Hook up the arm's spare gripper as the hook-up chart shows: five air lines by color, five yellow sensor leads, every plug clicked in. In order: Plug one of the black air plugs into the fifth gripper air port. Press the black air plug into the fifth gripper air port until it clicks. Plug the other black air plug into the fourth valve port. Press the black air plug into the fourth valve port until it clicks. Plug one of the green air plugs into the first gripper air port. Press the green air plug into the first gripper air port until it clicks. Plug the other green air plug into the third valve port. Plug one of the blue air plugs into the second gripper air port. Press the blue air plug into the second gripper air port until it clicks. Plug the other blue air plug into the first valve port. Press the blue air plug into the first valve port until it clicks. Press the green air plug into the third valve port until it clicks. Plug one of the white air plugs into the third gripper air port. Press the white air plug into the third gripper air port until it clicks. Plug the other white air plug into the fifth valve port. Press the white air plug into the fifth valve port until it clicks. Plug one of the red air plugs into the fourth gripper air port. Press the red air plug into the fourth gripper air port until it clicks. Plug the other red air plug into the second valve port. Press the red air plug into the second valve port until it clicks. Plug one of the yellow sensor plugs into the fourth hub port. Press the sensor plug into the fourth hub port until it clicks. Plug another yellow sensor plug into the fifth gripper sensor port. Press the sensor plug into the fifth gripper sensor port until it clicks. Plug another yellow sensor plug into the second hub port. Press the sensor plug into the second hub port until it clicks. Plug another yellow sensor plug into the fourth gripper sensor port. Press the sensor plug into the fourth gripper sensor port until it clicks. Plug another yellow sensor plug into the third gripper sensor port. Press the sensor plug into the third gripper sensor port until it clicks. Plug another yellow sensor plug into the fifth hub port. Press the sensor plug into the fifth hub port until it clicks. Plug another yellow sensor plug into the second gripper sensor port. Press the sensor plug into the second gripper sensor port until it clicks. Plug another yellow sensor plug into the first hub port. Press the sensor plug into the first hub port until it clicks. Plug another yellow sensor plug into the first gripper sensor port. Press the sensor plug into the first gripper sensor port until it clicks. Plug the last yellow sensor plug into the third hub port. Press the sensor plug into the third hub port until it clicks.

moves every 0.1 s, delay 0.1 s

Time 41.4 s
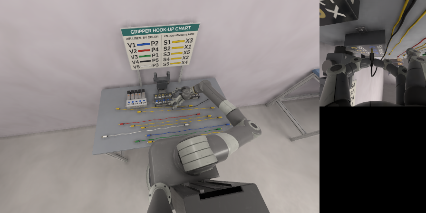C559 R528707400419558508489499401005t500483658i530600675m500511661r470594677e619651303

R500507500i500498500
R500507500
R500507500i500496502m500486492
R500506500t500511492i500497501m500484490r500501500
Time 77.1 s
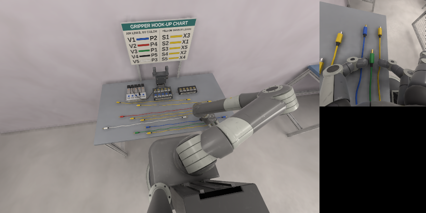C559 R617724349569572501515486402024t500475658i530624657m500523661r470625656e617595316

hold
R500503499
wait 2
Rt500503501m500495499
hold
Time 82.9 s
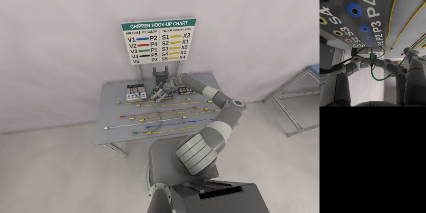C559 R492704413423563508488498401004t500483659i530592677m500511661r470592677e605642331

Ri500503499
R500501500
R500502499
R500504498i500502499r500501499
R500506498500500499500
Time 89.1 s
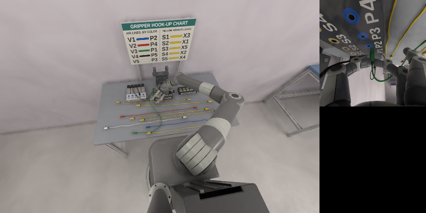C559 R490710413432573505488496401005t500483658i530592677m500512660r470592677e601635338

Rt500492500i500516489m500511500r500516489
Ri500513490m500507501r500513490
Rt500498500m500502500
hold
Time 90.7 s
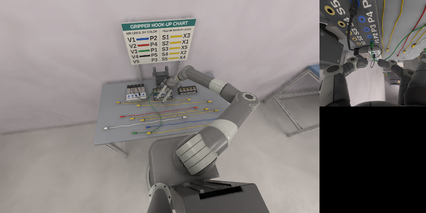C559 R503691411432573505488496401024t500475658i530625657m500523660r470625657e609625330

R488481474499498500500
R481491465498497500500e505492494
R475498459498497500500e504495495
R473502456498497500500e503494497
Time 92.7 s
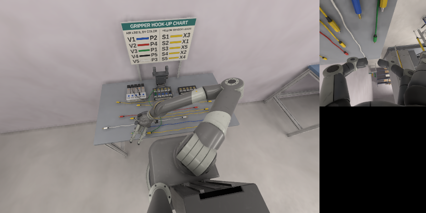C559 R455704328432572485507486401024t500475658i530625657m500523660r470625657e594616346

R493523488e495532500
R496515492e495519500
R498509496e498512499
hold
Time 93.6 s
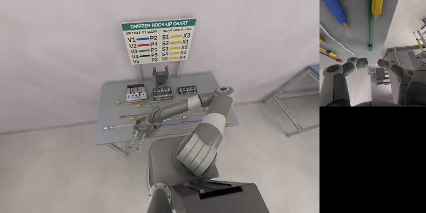C559 R452714323433572484508486401024t500475658i530625657m500523660r470625657e591632346

R500511500
R500514500
R500516500
R500516500
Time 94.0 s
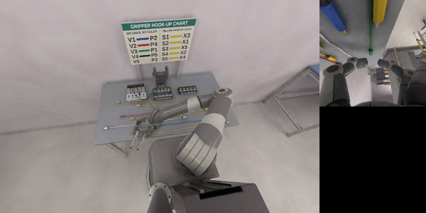C559 R452718323433572484508486401024t500475658i530625657m500523660r470625657e591635346

R500513500
R500509500
R500506500
R500504500
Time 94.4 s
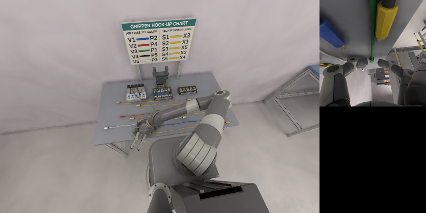C559 R452724323433572484508486401024t500475658i530625657m500523660r470625657e590639345

hold
R501502500
hold
Rt500499501
Rt500503501m500496500
Rt500504501m500495500
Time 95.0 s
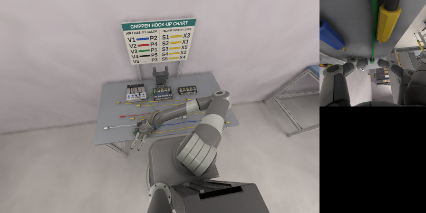C559 R452725323432572485508486401024t500476657i530625657m500523660r470625657e590640345

hold
Rt500503501m500495500
Rt500503501m500495500
Rm500495500
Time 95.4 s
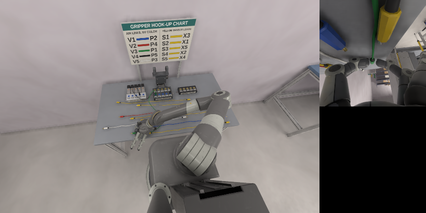C559 R452725323432572485508486401015t500480657i530625657m500518660r470625657e590640345

Rt500503500m500495500
Rt500503500m500495500
Rt500504500m500495500
Rt500501499i500499501m500496497r500499501
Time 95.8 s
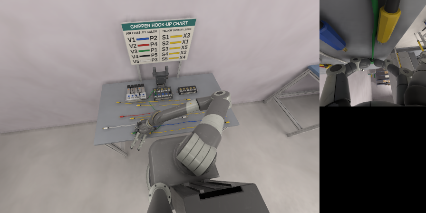C559 R452725323433572485508486401007t500482657i530625657m500513660r470625657e590640345

Rt500507496i500494505m500486491r500494505
Rt500513491i500493506m500477483r500493506
Rt500515491i500492506m500475482r500492506
Rt500517491i500492506m500473482r500492506
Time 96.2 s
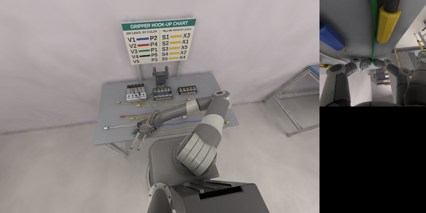C559 R452725323433572485508486401006t500483657i530620660m500512660r470620660e590640345

Ri500492506r500492506
Rt500517490i500492505r500492505
Ri500492505m500473481r500492505
R500499499i500492505r500492505
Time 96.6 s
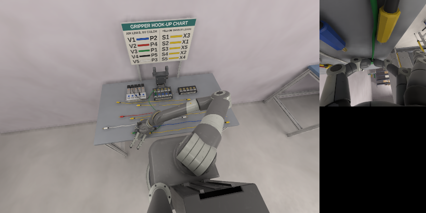C559 R452725323433572485508486401005t500483658i530611667m500512660r470611667e590640345

R500496500500500499500i500492505r500492505e500501499
R499489502500500498500t500515491i500492505m500475483r500492505e497494503
R499481505501499497500t500512493i500491504m500480487r500491504e494479510
R499474510502498494500t500509495i500491504m500485491r500491504
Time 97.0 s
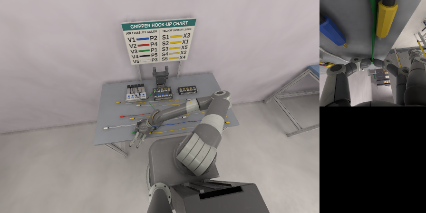C559 R452722324434573485508486401005t500483658i530602673m500511660r470602673e590638346

R498469515503497491500t500508495m500487492e477449523
R497465520504497487500t500509494m500484490e471448522
R496462524505496484500t500511493i500499500m500482488r500499500e464442520
R496462527505495483500t500513492m500479486r500501500e457435516
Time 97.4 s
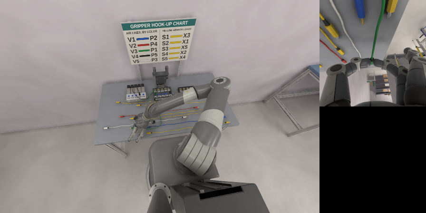C559 R452708330445582486509490401005t500483658i530593677m500511660r470593677e581618354

R495467529506495482500t500514491i500501500m500477484e455438511
R495475531506495482500t500516490m500475482e453450506
R495481534505495482500t500517489i500501500m500474481e453461504
R495489537505495482500e452473504
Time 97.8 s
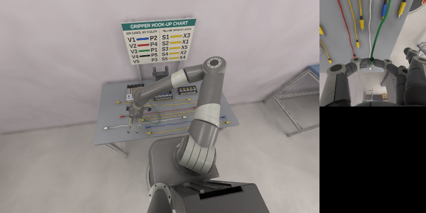C559 R450695343469595491515495401005t500483658i530594677m500511660r470595677e563593359

R494495539506495482500e451482504
R495497540506495482500e450486502
R495498540506495482500e449489500
R496499540507495482500e450495499
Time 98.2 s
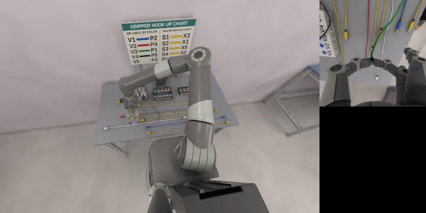C559 R449692358493600496521498402005t500483658i530594677m500511660r470595677e542584360

R496499540507496482500e449499497
R496499540507496482500e449503496
R496499540507495482500e449508495
R496500540506495482500e450512493
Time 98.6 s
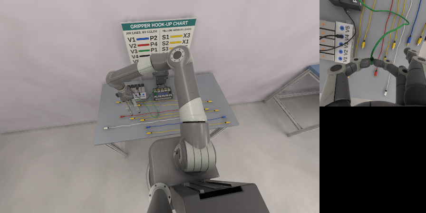C559 R447691377522597507529500404005t500483658i530594677m500511660r470595677e521583359

R496500540507495482500e452515491
R496499540507495482500e452521490
R497500539507495482500e454527489
R498504536507495483500
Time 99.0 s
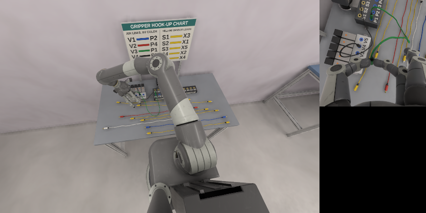C559 R445690395546587517536499407005t500483658i530594677m500511660r470595677e500590356

R498509531507495484500
R498515523506496486500t500518489m500472481
R499522515505497489500
R501525508505497491500
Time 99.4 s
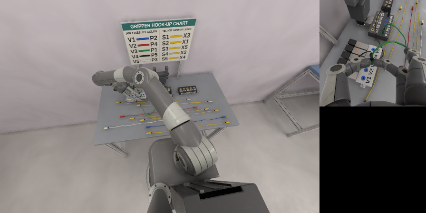C559 R444693408564572527541497409005t500483658i530594677m500511660r470594677e483605350

R502525503504497493500
R501521501502498495500t500519488m500471479
R501514501502498497500t500518489m500473481
R501507500t500515491i500497501m500478485r500497501
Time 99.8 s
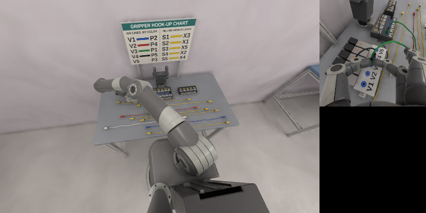C559 R444703411570564531544496410005t500483659i530594677m500511661r470594677e475618345

Rt500512493i500495502m500483489r500496501
Rt500510494i500497501m500484491r500497501
Ri500501500r500500499
R500500500r500502499
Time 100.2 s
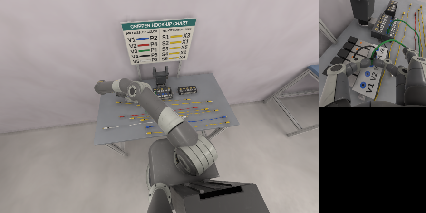C559 R444704411570563533545497411004t500483659i530591678m500511661r470591678e474619345

hold
hold
Ri500501499r500502500
R500501500501500499500
R500502500502500497500
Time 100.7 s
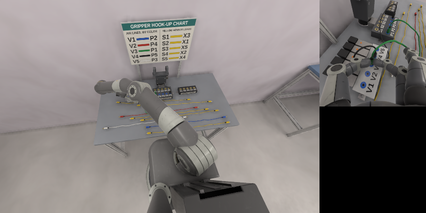C559 R445704411570563533545497411004t500483659i530593677m500511662r470593677e475619345

R499504499503500496500
R499506499503500496500
R500507500503500496500
R500507500
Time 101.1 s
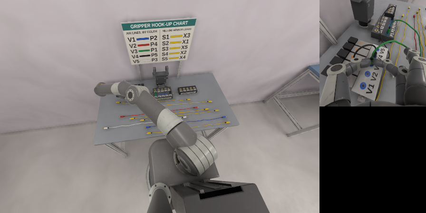C559 R444706410574558535544498410004t500483659i530594676m500511662r470595677e471624342

R500508499
R500508500t500512493m500482488
R500507500m500483490
R500507500t500513493m500480488
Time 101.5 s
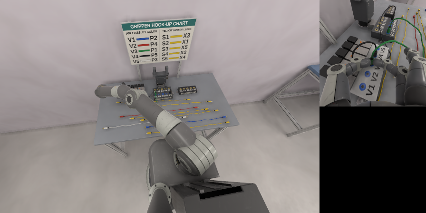C559 R444709411575556536544499410005t500483659i530594676m500511661r470595677e469629339

R500505500t500515491m500478485
Rt500516490m500476484
Rt500518488m500473481
Rt500520487m500471479
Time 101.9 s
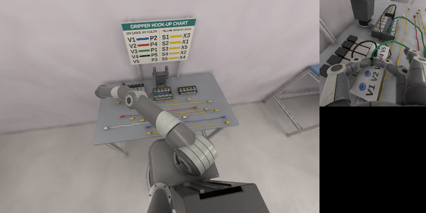C559 R444710411575556537545499411004t500483659i530594676m500511661r470595677e469630339

hold
Rt500518488i500503499m500474481r500503498
R501501499t500509494i500514493m500487490r500514492
R501500500498500502500t500498497i500520489m500503497r500523486
R502499501497500504500t500495499i500521487m500509499r500518489
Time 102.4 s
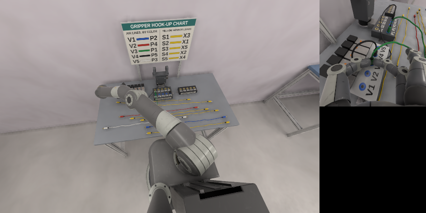C559 R444710410574556536545499411005t500483659i530602673m500511661r470602673e469629339

R503498501495501507500t500494499i500517488m500510499r500516489
R505497503493501510500i500513490r500511491
R505497503493501511500m500503500e526477521
R504498502494501509500t500499500e521485516
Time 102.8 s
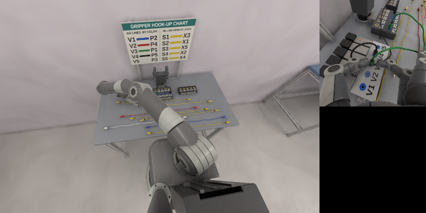C559 R446709411567567531544497410019t500478658i530623659m500521660r470622659e475621345

R502499502496500506500i500501499r500505496e513491510
Rr500505496
hold
Rr500501499
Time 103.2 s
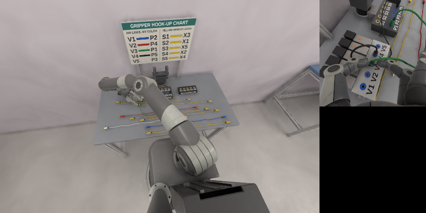C559 R446708412562573527545496411020t500477657i530624657m500520660r470625657e482616350

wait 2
Rt500504500m500496500
R499500499t500505500
Rm500496500
Rt500504500m500496500
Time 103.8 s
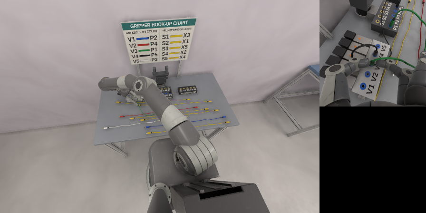C559 R446709411562573527544496411013t500481657i530625657m500517660r470623658e482616350

Rm500496500
Rt500503500m500496500
Rt500501499i500499500m500496498r500501499
R500502500t500508495i500496504m500485492r500498502
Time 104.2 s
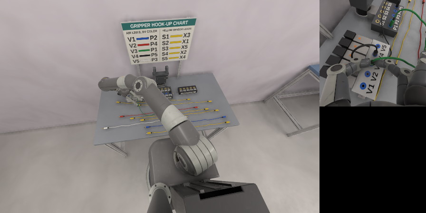C559 R446708411562573527544496411008t500483658i530625657m500515660r470623658e481616350

R500505500t500515491i500493506m500476485r500494505
R500507500t500516490i500492506m500474483r500491507
R501510500i500492506r500491507
R501512499i500492506r500493505
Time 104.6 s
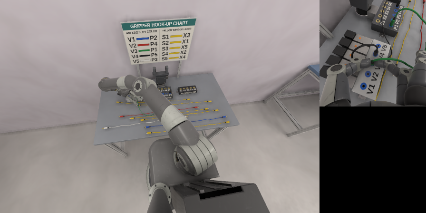C559 R446709412562573528544496410006t500484657i530617663m500513659r470614666e481617350

R501512499i500492505
Ri500492505r500499500
R500508499i500492505r500501499
R501504498i500492505
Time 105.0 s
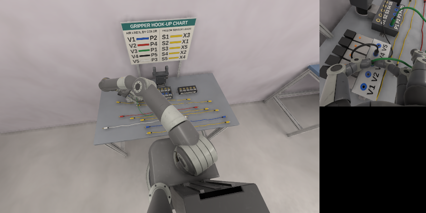C559 R445710412562573528544496411006t500484656i530607669m500514659r470605672e481618350

R501501498i500492505
R501500499t500516491i500492504
R501499499
hold
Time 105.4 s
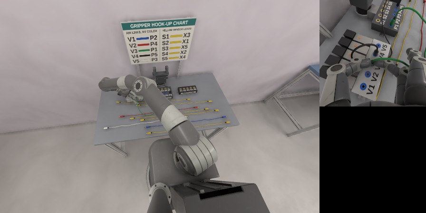C559 R446709412562573527544496411006t500484657i530598675m500513659r470603673e481617350

Rt500517490i500497501m500474483
hold
Ri500499500r500506496
Rt500511493i500508496m500482488
Rt500500498i500520489m500497496r500512491
Rt500492500i500522487m500508500r500519486
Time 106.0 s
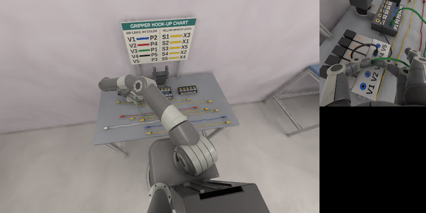C559 R446709411562573527544496410006t500484657i530598674m500513660r470605672e481617350

R500501500t500491501i500520487m500511501
Rt500491502i500514489m500511502r500513490
Rt500494501m500506501r500508493
Rm500501500
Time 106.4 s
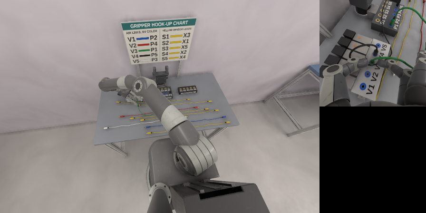C559 R446710411562573527544496410022t500477658i530621661m500522660r470620661e481617350

R500499500
R499499500
R498498499
R495495497t500501500
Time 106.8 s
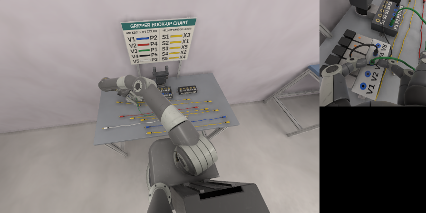C559 R446709411562573527544496410026t500474658i530625657m500523660r470625657e481617349

R491492496t500502500
R486488494
R482483492
R482475492
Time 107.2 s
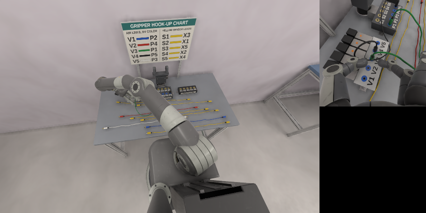C559 R441705409562573527544496411025t500475658i530625657m500523660r470625657e478616348

R483470492
R490465493
R498465493e505476503
R513471493500501499500e517473510
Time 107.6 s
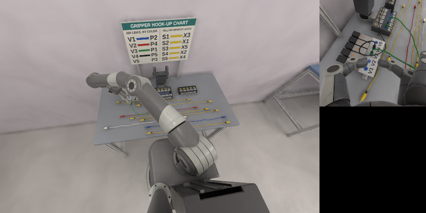C559 R435691406562573528545496411024t500475658i530625657m500523660r470625657e475609345

R527479492499502499500
R540489490499502500500
R550497489499502500500
R554501488499503499500e543473514
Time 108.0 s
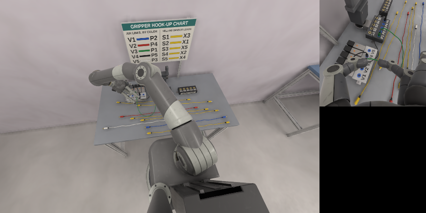C559 R448684402562573527544496410024t500475658i530625657m500523660r470625657e487595350

R554501488498503499500e542477511
R554502488498503499500e541478508
R555502487e541480506
R555502487498502499500e540482504
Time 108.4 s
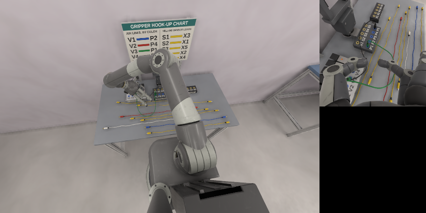C559 R469684397564573525541495409024t500475658i530625657m500523660r470625657e506583355

R554502488498503499500e539483501
R554502489e539484499
R554502488498503499500e540485497
R554501487e539487496
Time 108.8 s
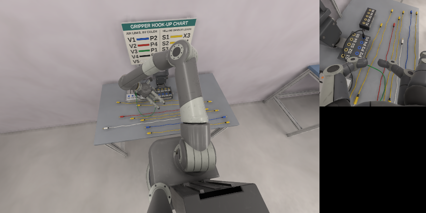C559 R496685391565573522539494408024t500475658i530625657m500523660r470625657e525575356

R554501488499502499500e539487494
R553501488499502500500e539488492
R553501487498502500500e539489490
R553501488499503499500e537490489
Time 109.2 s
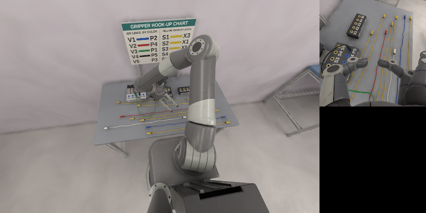C559 R517686386565573520537493407024t500475658i530625657m500523660r470625657e543569353

R553502488499503499500e537492487
R552501488e538492485
R553501487499502499500e537492483
R553501487e536493481
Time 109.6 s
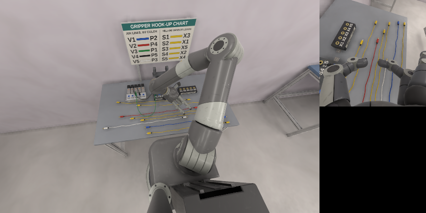C559 R541686381566573517534491406024t500475658i530625657m500523660r470625657e560565347

R553501488499502500500e536493478
R553501488499502500500e536494476
R553501488499502499500e535495475
R552501488e533496473
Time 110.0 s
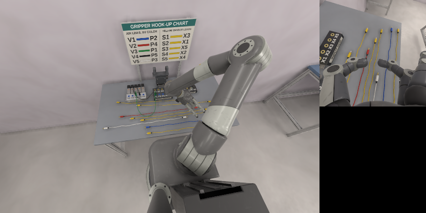C559 R568687375567573514531489405024t500475658i530625657m500523660r470625657e577561338

R552501488499501500500e532496471
R553501487499502500500e530497470
R554501487500502499500e528498469
R553501488500502499500e526499469
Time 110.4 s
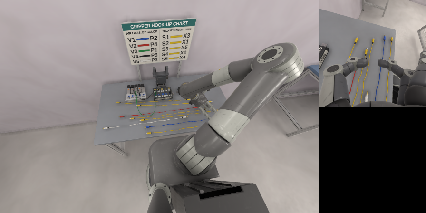C559 R591687369567573511528488405024t500475658i530625657m500523660r470625657e591560325

R552501488e525500468
R550504488499501500500e523502470
R547508489499502500500e521506474
R542514491e520513482
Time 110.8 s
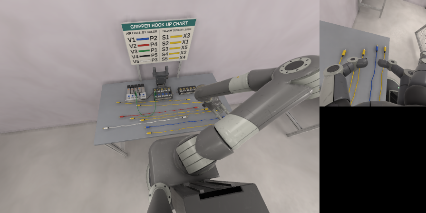C559 R615689364568573509526487404024t500475658i530625657m500523660r470625657e603560311

R535522492500501499500e520519489
R529529493e519526496
R524534494500501500500e518530500
R520534495500501500500e516530501
